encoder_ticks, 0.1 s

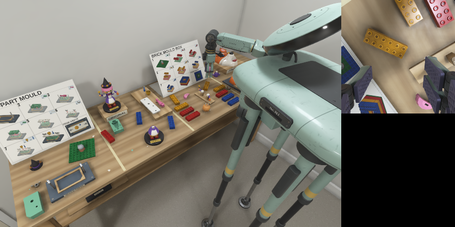R joints 59 112 -81 99 -67 94 149, 713 -47 142, 0 0 -100, -96 28 -1, 68. Torso joints 610. Base. Camera -296 628 840, 69 -27 -67, -37 -93 -1
2717,3319,1122,3177,1280,3123,3742,68,610,0,0,2048

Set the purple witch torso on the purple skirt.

2718,3319,1123,3177,1280,3122,3742,68,610,17,-35,2048
